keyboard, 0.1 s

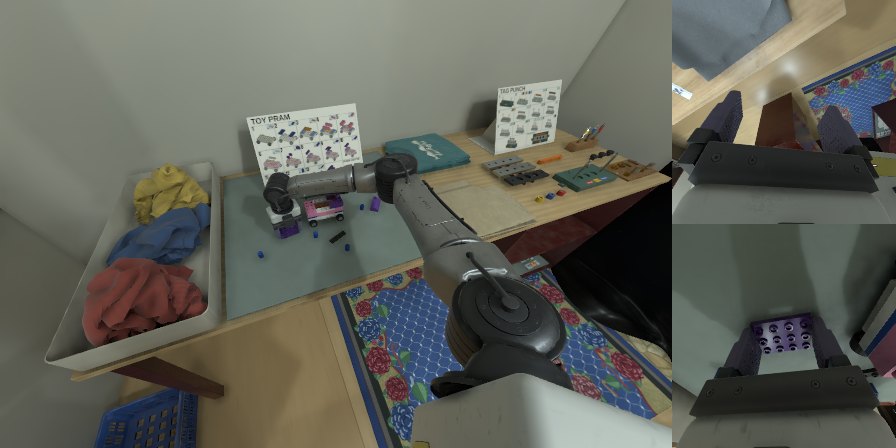R -165 576 512, 0 100 0, 88 0 48, 63. L -354 292 -420, 0 100 0, 36 0 93, 94. Head -69 47. Camera 599, 0 73 68, 100 0 0

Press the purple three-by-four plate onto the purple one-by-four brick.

R> r9 x9
